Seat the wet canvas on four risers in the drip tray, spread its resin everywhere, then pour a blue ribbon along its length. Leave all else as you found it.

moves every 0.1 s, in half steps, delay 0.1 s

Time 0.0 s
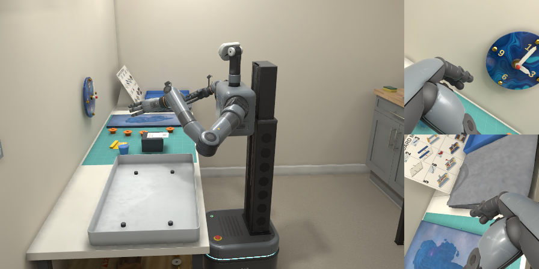C520 R478656866416525451463539584096t517487622i529606624m506607625r482607621e575684811 L420631714446540575580496560096t517513622i529394624m506393625r482393621e505646622

hold
R500496500 L500494500
R500482500e500482500 L500482500e500482500
R500466500e500464498 L500468500e502466500
R500454500e500454500 L500454500e500454500
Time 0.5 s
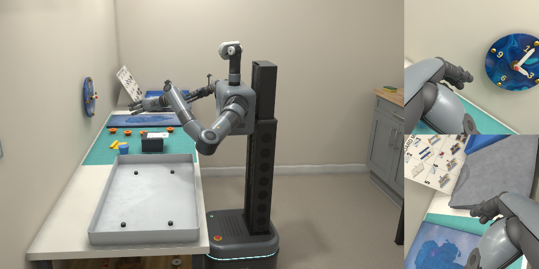C520 R477653866416525451463539584096t517487622i529606624m506607625r482607621e575683812 L420628714446540575580496560096t517513622i529394624m506393625r482393621e505645622

R502448500e501454506 L500446500e496452500
R500450500e503456506 L500448500e496454500
R500456500e500458502 L500456500e500458500
R500460500e500458498 L500460500e502460500
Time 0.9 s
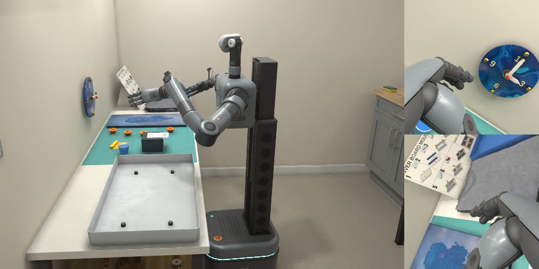C520 R477642866416525451463539584096t517487622i529606624m506607625r482607621e576673812 L420617714446540575580496560096t517513622i529394624m506393625r482393621e505635622

R500458500e500458498 L500460500e502458500
R500462500e500458496 L502462500e502458500
R500472500e499464490 L502472500e506464497
R500486500e499480492 L500486500
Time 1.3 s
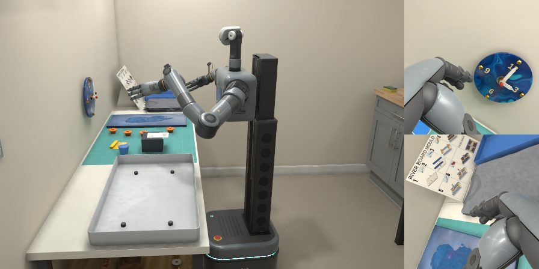C520 R477634866416525451463539584096t517487622i529606624m506607625r482607621e576663812 L420609714446540575580496560096t517513622i529394624m506393625r482393621e505626622

hold
R500500500
hold
hold
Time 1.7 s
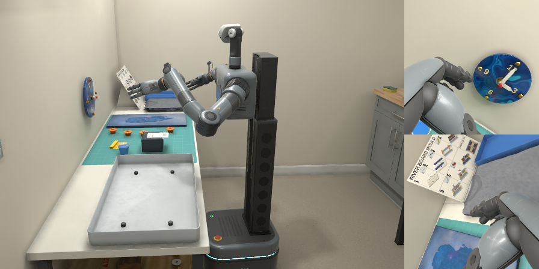C520 R477633866416525451463539584096t517487622i529606624m506607625r482607621e575661811 L420608714446540575580496560096t517513622i529394624m506393625r482393621e505623622

hold
Rm500495500r500499500
Rm500471496r502482501
Rm500447478r504452490 L500500500
Ri500499500m500446461r505438462
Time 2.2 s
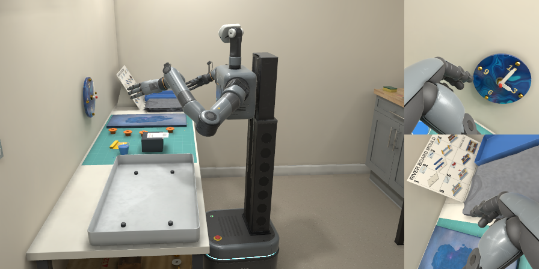C520 R478633866416525451463539584094t517487622i529606624m506589623r483596622e575661811 L420608714446540575580496560096t517513622i529394624m506393625r482393621e505623622

Rm500467456r503455450
Rm500488471r501481461
Rm500499489r500497479
Rm500499496r500500492
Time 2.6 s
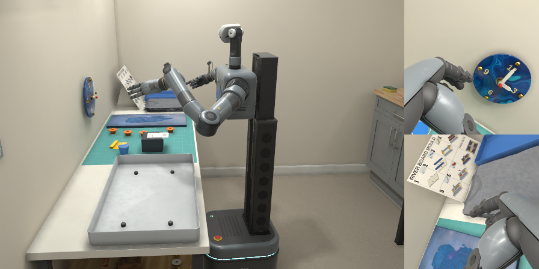C520 R478633866416525451463539584071t517487622i529605624m506545577r487541573e575661811 L420608714446540575580496560096t517513622i529394624m506393625r482393621e505623622

Rr500500495
Lm500505500r500501500
Lm500529496r502518501
Lm500553478r504547491
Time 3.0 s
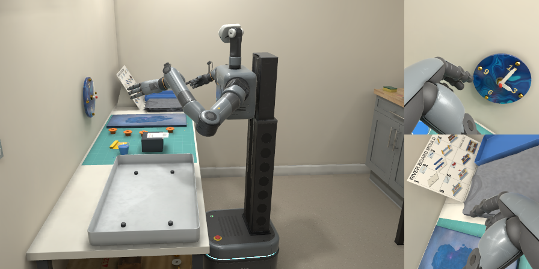C520 R478633866416525451463539584071t517487622i529605624m506544575r487541567e575661811 L420608714446540575580496560096t517513622i529394624m506396625r482394621e505623622

Li500501500m500553461r505563462
Lm500533456r503547446
Lr501520457
Lm500503487
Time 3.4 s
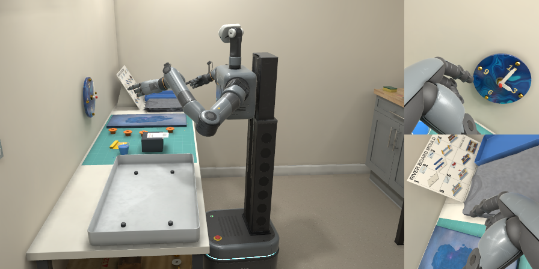C520 R478633866416525451463539584071t517487622i529605624m506544575r487541567e575661811 L420608714446540575580496560072t517513622i529395624m506455582r487460578e505623622

Lm500501496r500500494
Lr500500498
R498500498
R493502495498498500500
R485504492496498500500
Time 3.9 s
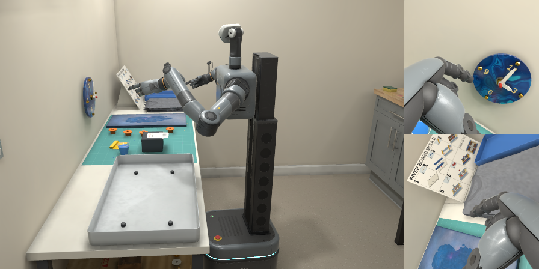C520 R477633865416525451463539584071t517487622i529605624m506544575r487541567e575661811 L420608714446540575580496560071t517513622i529395624m506456575r487460567e505623622

R474506487494496501500
R468506479490494501500
R459510472488492499500
R452512465486492500500
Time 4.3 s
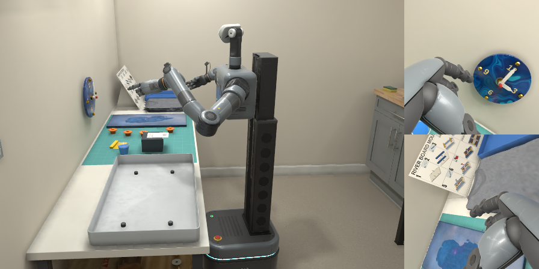C520 R472634862418522447460543581071t517487622i529605624m506544575r487541567e574662813 L420608714446540575580496560071t517513622i529395624m506456575r487460567e505623622

R445512458484490500500
R440512448484488500500e480504522
R435514441482486498500e481502524
R432516431479484496500e475504525
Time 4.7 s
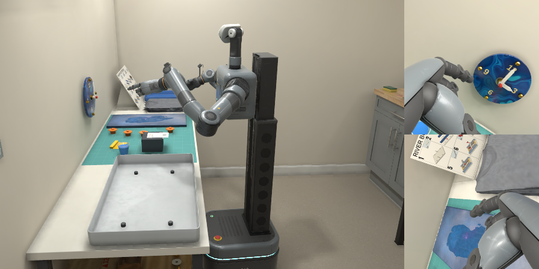C520 R461636853422516439454552572071t517487622i529605624m506544575r487541567e569663816 L420608714446540575580496560071t517513622i529395624m506456575r487460567e505623622

R431516421479484494500e469506526
R432518411479484492500e467506526
R435518399479482490500e463504528
R437520388479480488500e461504528
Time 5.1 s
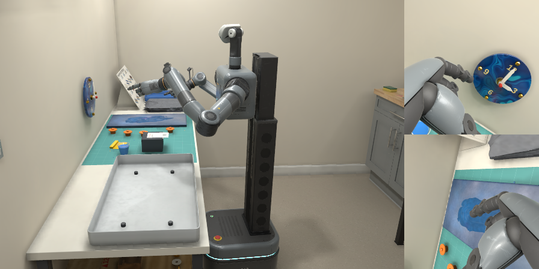C520 R446640835431508428449565557071t517487622i529605624m506544575r487541567e563664822 L420608715446540575580496560071t517513622i529395624m506456575r487460567e505623622

R444522379480480486500e457502529
R452524373482480482500e457500529
R463528365482480480500e455498529
R470514354480474480500e439502527
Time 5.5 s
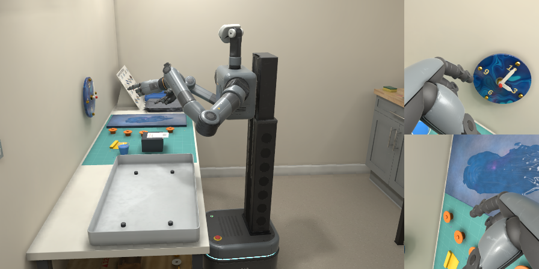C520 R435644809443503418449577538071t517487622i529605624m506544575r487541567e554665827 L420608714446540575580496560071t517513622i529395624m506456575r487460567e505623622

R475484348478466484500e412506522
R483462343478462484500e391504518
R495456344482460482500e383500513
R509458346488460479500e380490507
